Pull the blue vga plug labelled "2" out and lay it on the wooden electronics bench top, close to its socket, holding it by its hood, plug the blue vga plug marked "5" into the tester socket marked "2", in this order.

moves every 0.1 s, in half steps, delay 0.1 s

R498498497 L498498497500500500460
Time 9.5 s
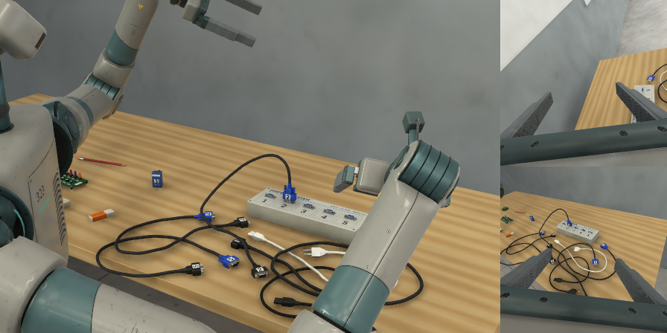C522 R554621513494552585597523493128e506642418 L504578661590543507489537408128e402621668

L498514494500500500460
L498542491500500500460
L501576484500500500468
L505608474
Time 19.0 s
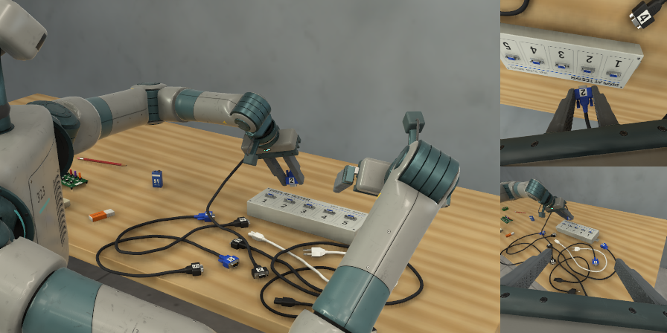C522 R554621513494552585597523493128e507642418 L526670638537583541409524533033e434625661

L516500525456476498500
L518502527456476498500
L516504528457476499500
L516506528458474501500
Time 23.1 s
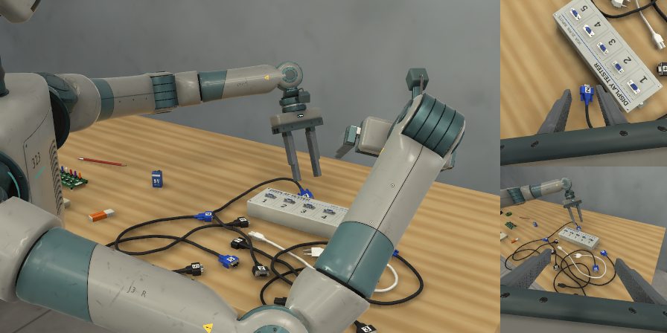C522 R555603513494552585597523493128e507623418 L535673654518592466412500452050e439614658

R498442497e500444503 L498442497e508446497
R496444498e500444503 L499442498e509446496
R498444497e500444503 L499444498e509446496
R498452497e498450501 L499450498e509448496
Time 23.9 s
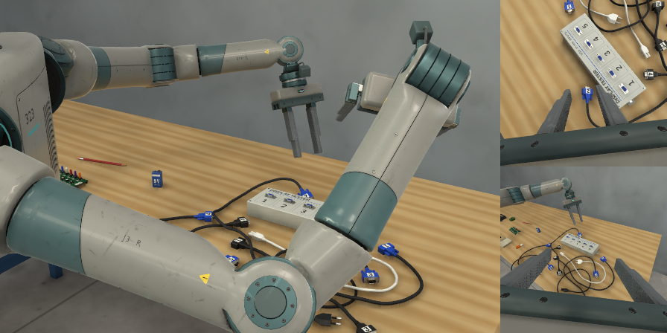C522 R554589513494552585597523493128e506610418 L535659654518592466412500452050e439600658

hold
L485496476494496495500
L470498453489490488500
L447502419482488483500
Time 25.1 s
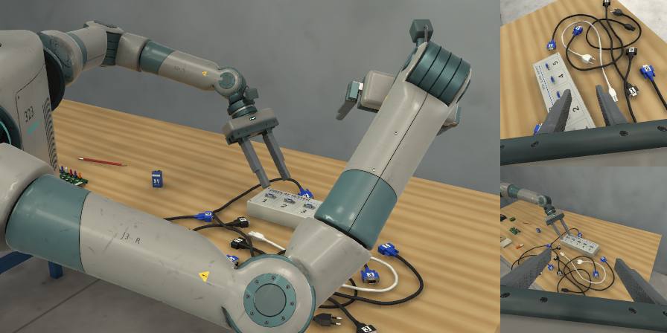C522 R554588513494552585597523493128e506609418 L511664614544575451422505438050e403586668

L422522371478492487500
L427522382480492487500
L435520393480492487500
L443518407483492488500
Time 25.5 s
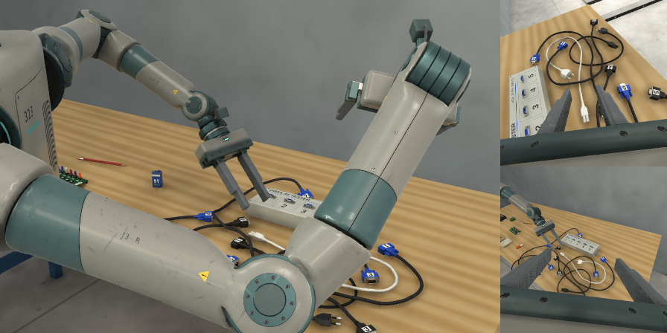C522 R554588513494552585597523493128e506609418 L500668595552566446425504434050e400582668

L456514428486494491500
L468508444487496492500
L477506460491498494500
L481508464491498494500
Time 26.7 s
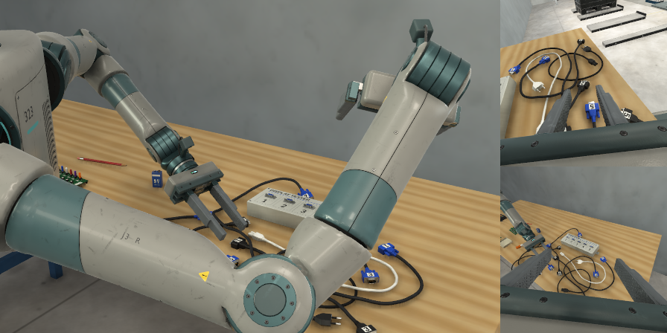C522 R554588513494552585597523493128e506609418 L490674576561551439429500429050e395595667

hold
hold
hold
hold
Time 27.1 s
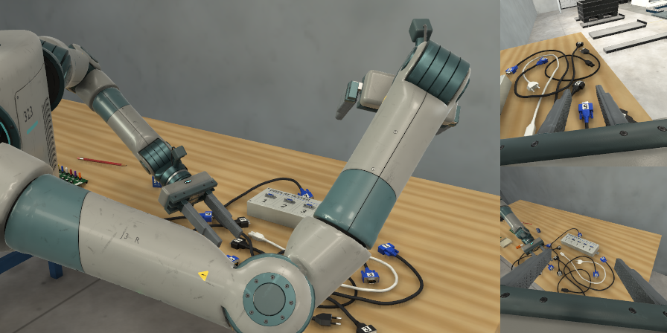C522 R554588513494552585597523493128e506609418 L488676574563547438430500429050e389603665

L498502497504500505500
L500510497508502507500
L503528498510504510500
L505548496512506509500e544510499
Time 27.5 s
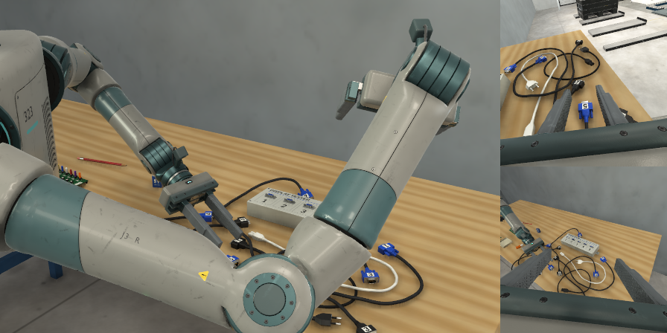C522 R554588513494552585597523493128e507609418 L488678574562549439430500429050e390603665

L503556498509506508500e534524495
L500552497e520530493
L498540497e510528493
L498530497e505524494
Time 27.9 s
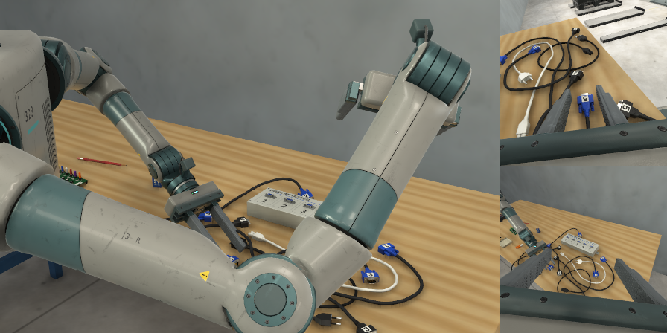C522 R555588513494552585597523493128e506609418 L489686574558554439428499431050e396605664

L496520498e504518495
Le505510496
hold
hold
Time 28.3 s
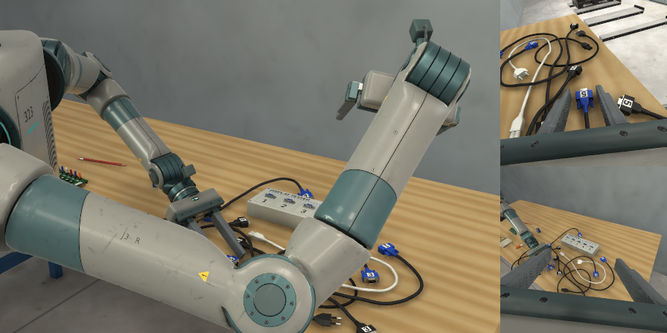C522 R554588513494552585597523493128e506609418 L489690574558555439428499431050e396608664

L499498498502500499460
L499498498502500499460
L498498497500500500460
L498498497500500500490
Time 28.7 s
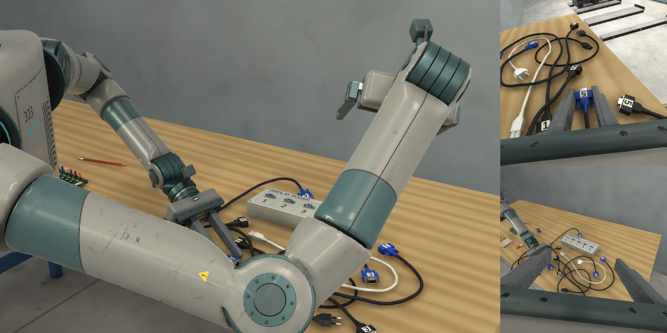C522 R554588513494552585597523493128e506609418 L489690574558555439428500431033e396609663

L498496497500498500490
L497486500498498504490
L498470501497496510500
L502456506493492520500
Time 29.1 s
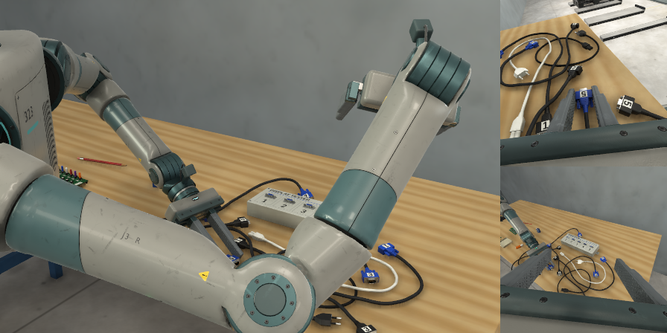C522 R554588513494552585597523493128e507609418 L489689574558555439428499430033e396609663

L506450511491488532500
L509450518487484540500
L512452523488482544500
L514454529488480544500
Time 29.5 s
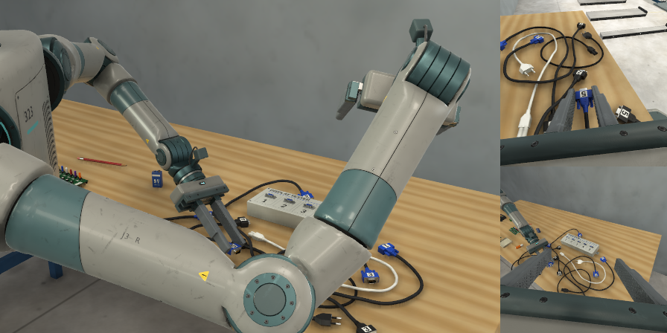C522 R554588513494552585597523493128e506609418 L491682576552561440435483426033e400600666

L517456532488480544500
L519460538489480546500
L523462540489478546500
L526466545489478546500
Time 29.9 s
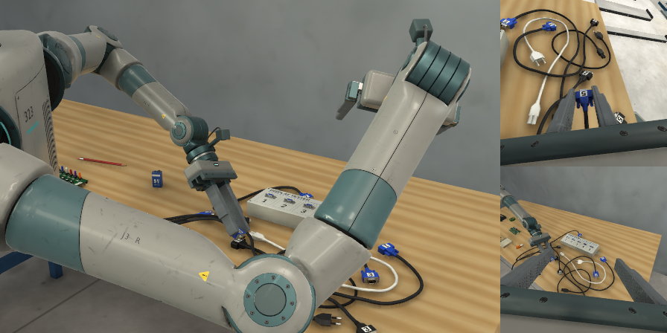C522 R554588513494552585597523493128e506609418 L494676582543569441450464421033e403592667

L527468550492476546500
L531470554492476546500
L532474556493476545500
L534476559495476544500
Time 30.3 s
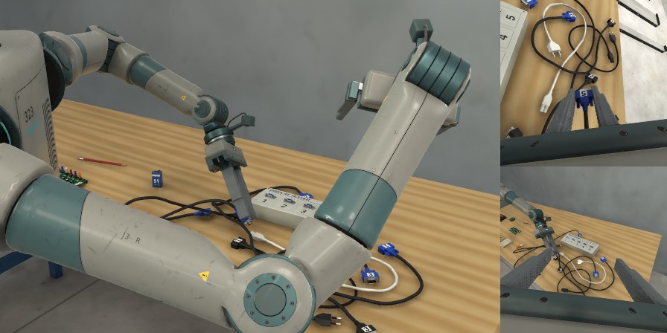C522 R554588513494552585597523493128e506609418 L499671591532575442472449418033e405592667

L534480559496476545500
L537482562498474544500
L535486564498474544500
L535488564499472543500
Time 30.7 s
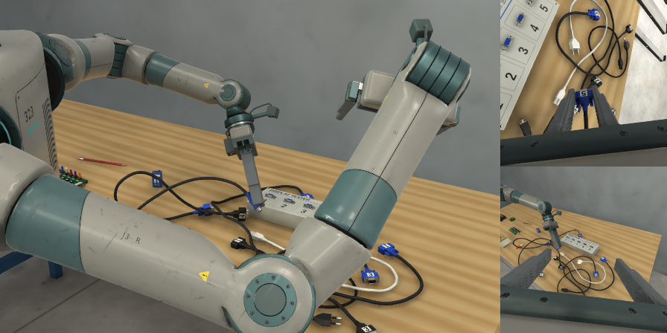C522 R554588513494552585597523493128e506609418 L505668601521580444496443418033e411596666

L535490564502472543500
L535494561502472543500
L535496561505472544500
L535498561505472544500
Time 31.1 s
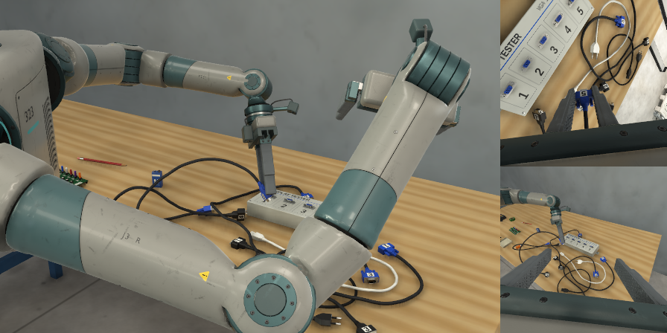C522 R554588513494552585597523493128e506609418 L510667611509584446523445419033e419600664

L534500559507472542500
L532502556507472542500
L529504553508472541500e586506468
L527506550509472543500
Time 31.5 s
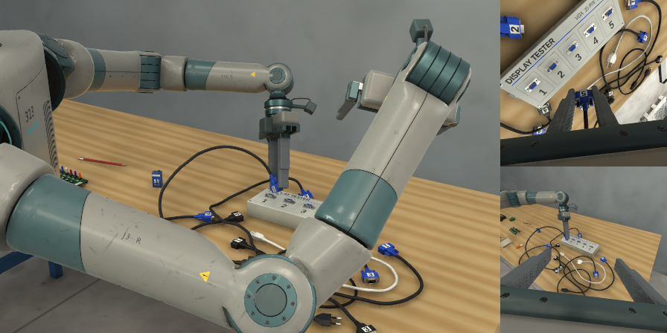C522 R554588513494552585597523493128e506609418 L516668621497586448547455424033e431604660

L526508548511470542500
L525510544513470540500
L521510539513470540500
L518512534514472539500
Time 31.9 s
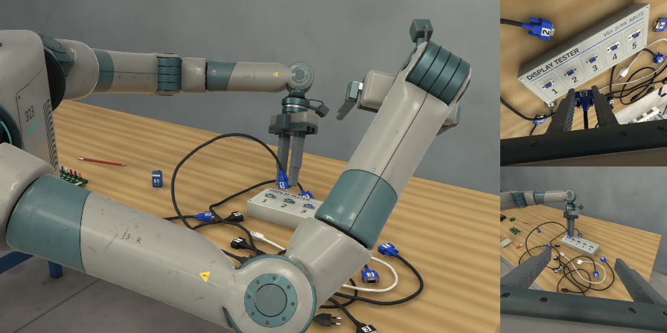C522 R554588513494552585597523493128e506609418 L521670630484586452569475432033e447605653

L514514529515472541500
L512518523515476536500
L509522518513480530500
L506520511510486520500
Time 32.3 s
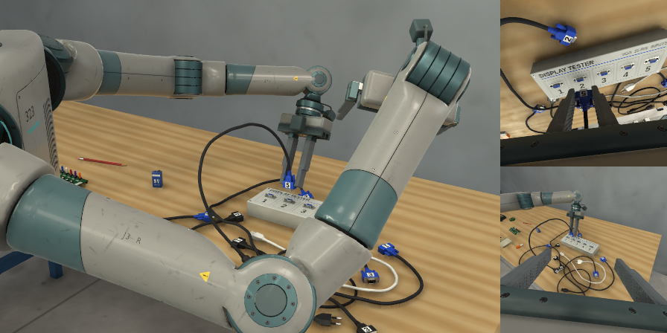C522 R554588513494552585597523493128e506609418 L523672634474585454581493441033e456605647

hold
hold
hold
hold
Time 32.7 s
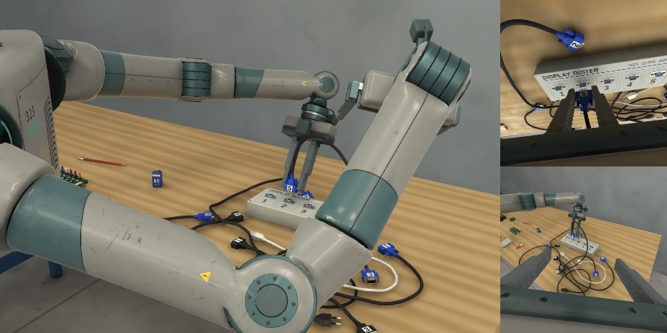C522 R554588513494552585597523493128e506609418 L524674635470585456583501445033e462605643

hold
hold
hold
hold
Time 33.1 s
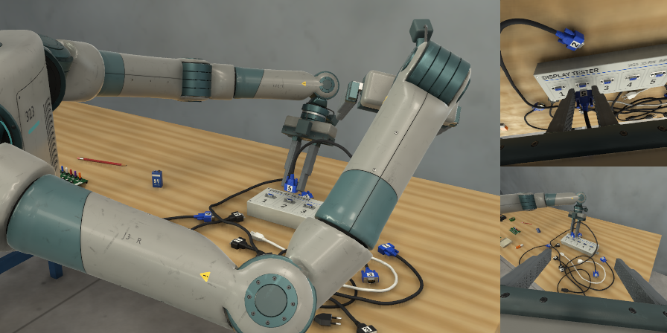C522 R554588513494552585597523493128e506609418 L524674635470585456583501445033e462605643

hold
hold
R498498497
hold
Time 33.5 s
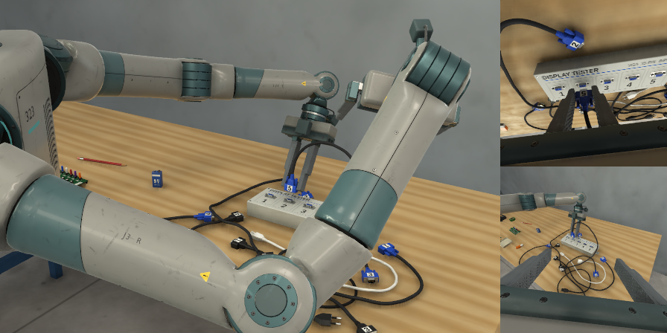C522 R554588513494552585597523493128e506609418 L524674635470585456583501445033e462605643

hold
hold
hold
hold
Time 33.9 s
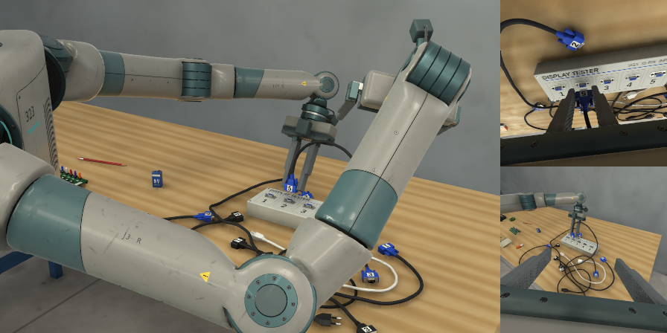C522 R554588513494552585597523493128e506609418 L524674635470585456583501445033e462605643

hold
L496502498508498494500
L496506498516498488500
L493508498519498486500
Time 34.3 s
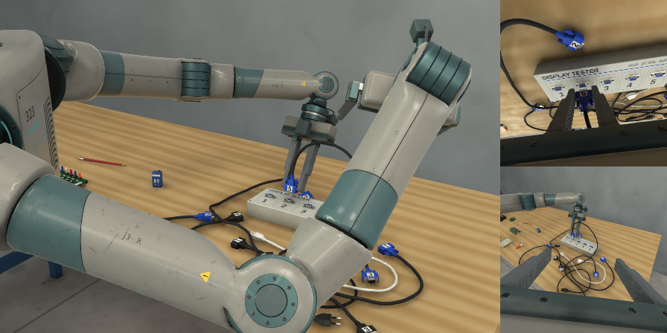C522 R555589513494552585597523493128e506609418 L524675635471586458584501445033e461605644

L493508498516498485500
L494508495
L495508494
L495508494502500499500
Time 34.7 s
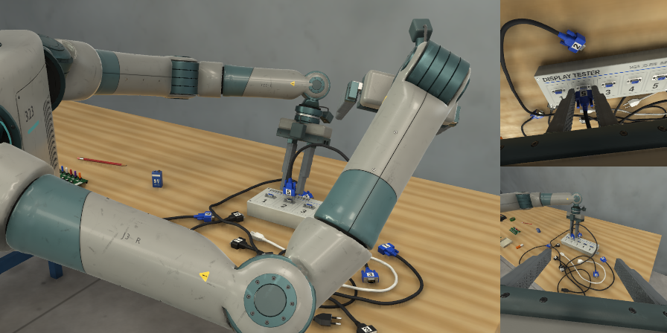C522 R554588513494552585597523493128e506609418 L523677635478591465584500446033e454605649

L495506494
L496506495
L496508498
L496510498
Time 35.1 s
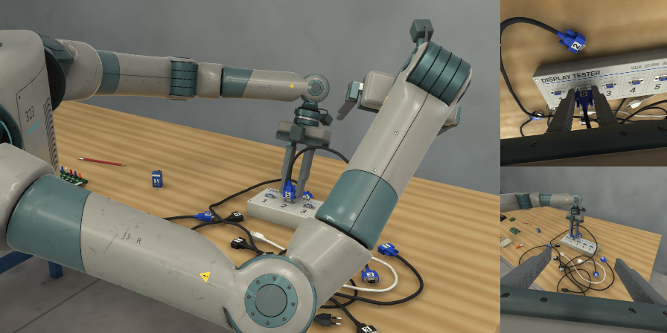C522 R554588513494552585597523493128e506609418 L523678634478591465584500446033e453606649

L496512498
hold
hold
hold
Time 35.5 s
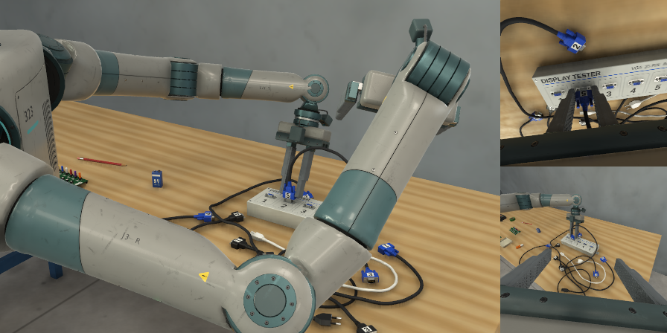C522 R554588513494552585597523493128e506609418 L523679635478591465584499446033e454606649

hold
hold
L496512501
L495516504
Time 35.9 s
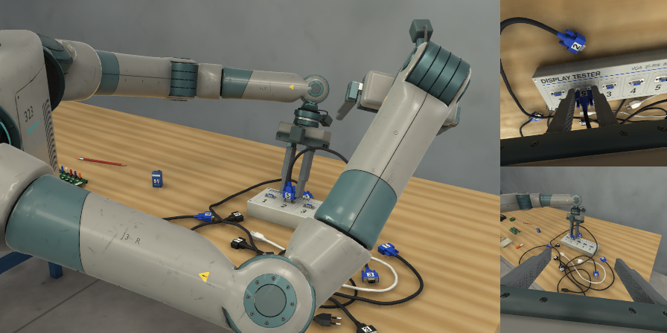C522 R554588513494552585597523493128e506609418 L523679635478591465584499446033e454606649

L495522504503500500500
L495524506
L495526506
L493526508
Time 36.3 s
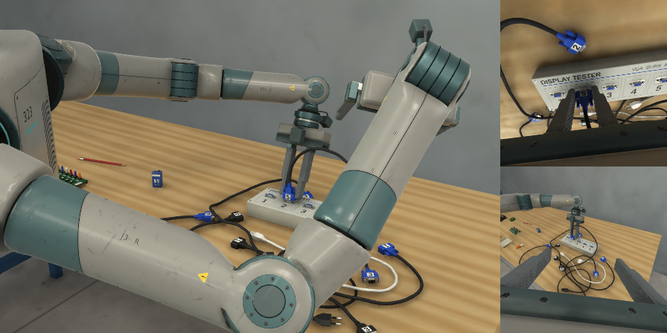C522 R554588512494552585597523493128e506609418 L523680635478591464584499446033e454607648

hold
L493524508506500501500
hold
hold
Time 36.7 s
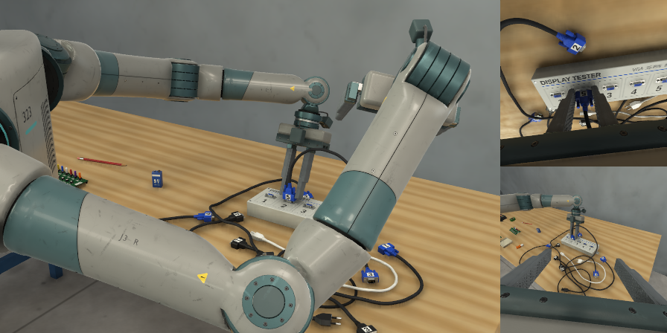C522 R554588512494552585597523493128e506609418 L523680635477591464584500446033e455607648

L495516504504500499500
L496508501
L496498498503500498500
L498492497
